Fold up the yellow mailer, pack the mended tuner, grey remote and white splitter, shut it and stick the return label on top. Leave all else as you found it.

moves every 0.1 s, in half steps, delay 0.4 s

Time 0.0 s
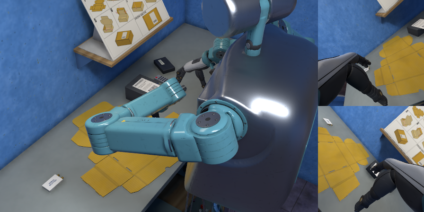C541 R534766593500600500409500542096t515488623i521606624m504606625e626709569 L488750515500600500591500458096t515512623i521394624m504394625e466691447

hold
B500499495
B499498482
B498497465
B497495450
B497494440
B496493435
B496493436
B497494443
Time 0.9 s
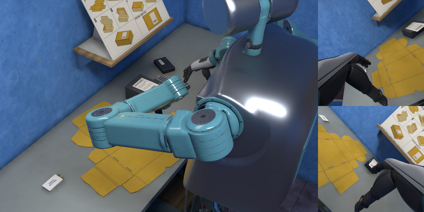C541 R543766595500600500413500548096t515488623i521606624m504606625e632709566 L492750521500600500587500451096t515512623i521394624m504394625e466691453

B498496455
B499497471
B499499488
hold
hold
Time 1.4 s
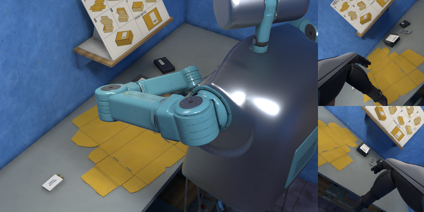C541 R576766599500600500426500567096t515488623i521606624m504606625e656709549 L510750538500600500574500433096t515512623i521394624m504394625e468691477

hold
hold
hold
R468494486500488500500 L481500492500510500500
R434486471500478500500 L460498484500522500500
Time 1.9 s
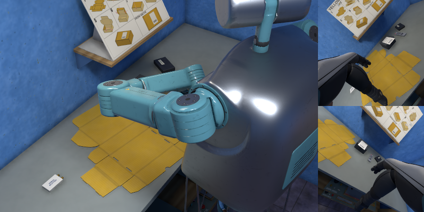C541 R581766598500600500428500570096t515488623i521606624m504606625e660709544 L512750539500600500572500430096t515512623i521394624m504394625e469691483

R406480461500468500500 L441496478500530500500
R392478457500462500500 L434496475500536500500
R387476453500460500500 L430496474500540500500e436458418
R387476451500460500500 L426496471500542500500e442454411
R387478451500460502500 L424496471500542500500e451456409
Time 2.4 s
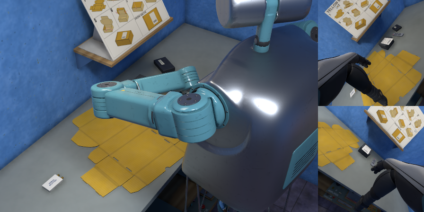C541 R572764594500600500421500562096t515488623i521606624m504606625e658710548 L507749537500600500564500423096t515512623i521394624m504394625e465690479

R387478451498460502500 L425496469498542498500
R385476451498460502500 L427496469498542498500
R385474453500462500500 L426496471500542500500
R387474453500462500500 L426498471500542500500
R389476454500460502500e382512512 L426496471500542500500e492442456
